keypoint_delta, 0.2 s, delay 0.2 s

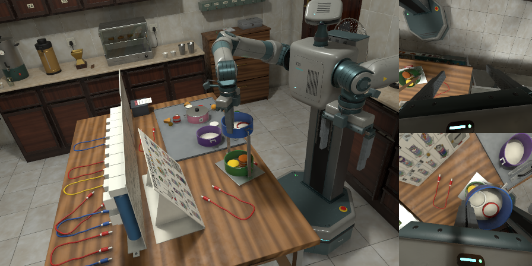R 57 651 1031, 0 100 0, 49 0 87, 2. L 389 610 755, 0 100 0, 50 0 -87, 128. Base. Camera 915, -6 53 84, 99 11 0

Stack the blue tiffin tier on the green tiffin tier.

R500522501503501504498501496 L500500500500500500500500500 B500500500
